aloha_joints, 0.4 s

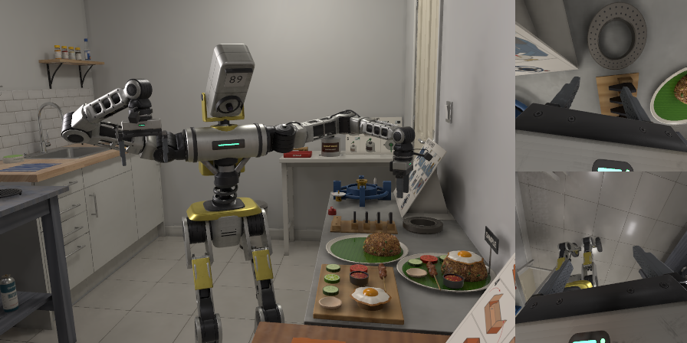R joints 142 70 -105 119 -57 111 -126, 300 -291 325, 0 0 -100, 0 -100 0, 110. L joints 65 108 -73 91 97 -83 28, 254 611 125, 0 1 -100, 70 -72 0, 74. Torso joints 375. Base. Camera 1657 -283 534, -95 24 -19, 25 97 -4
[1.128, 1.892, -1.269, 1.596, 1.698, -1.442, 0.486, 0.67, 2.484, 1.217, -1.830, 2.084, -0.989, 1.930, -2.207, 1.00, 0.375, 0.000, 0.000, 0.000]

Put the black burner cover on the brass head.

[1.128, 1.893, -1.269, 1.597, 1.699, -1.442, 0.486, 0.67, 2.480, 1.213, -1.831, 2.081, -0.991, 1.928, -2.208, 1.00, 0.375, 0.041, -0.001, -0.048]
